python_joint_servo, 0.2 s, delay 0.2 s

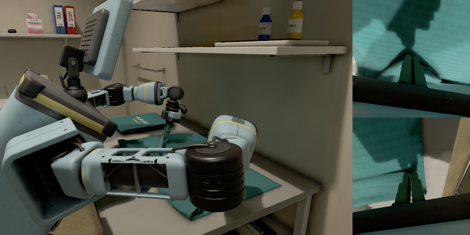R joints 141 55 -105 105 111 -98 48, 458 -301 813, -32 0 -95, 1 -100 -1, 5. L joints 132 30 -92 73 107 -103 44, 578 200 831, -28 -3 -96, -1 -100 3, 3. Torso joints 250. Base. Camera 55 -799 1236, 48 83 -27, 86 -50 0
right.servo_j([2.462, 0.969, -1.832, 1.834, 1.943, -1.703, 0.838])
right.gripper.move(0.005)
left.servo_j([2.306, 0.525, -1.601, 1.276, 1.867, -1.802, 0.771])
left.gripper.move(0.003)
torso.move(0.250)
base.move(0.000, 0.000, 0.000)

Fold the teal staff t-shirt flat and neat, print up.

right.servo_j([2.442, 0.948, -1.834, 1.795, 1.941, -1.702, 0.819])
left.servo_j([2.279, 0.467, -1.616, 1.162, 1.843, -1.810, 0.718])
left.gripper.move(0.004)
